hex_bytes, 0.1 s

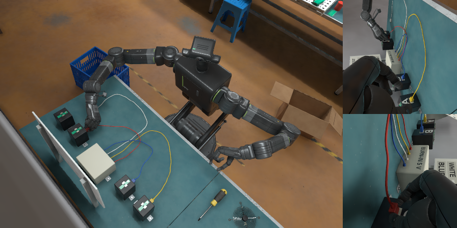R -315 1172 691, -49 72 -50, 70 -2 -71, 5, tips 16 33 124, 16 60 125, 6 46 63, -10 43 56, -22 42 50. L 320 1043 456, -50 71 -50, 71 0 -70, 16, tips 15 -25 124, 15 -69 125, 6 -43 74, -10 -40 66, -22 -39 59. Base. Camera 1221, 9 82 57, 99 -11 0

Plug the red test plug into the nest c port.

800800800800800800FFF81681F7F08127D57E48008008008008008007FB80080E800800800800800800D42800800800800800800800800800800800800800800800800800800
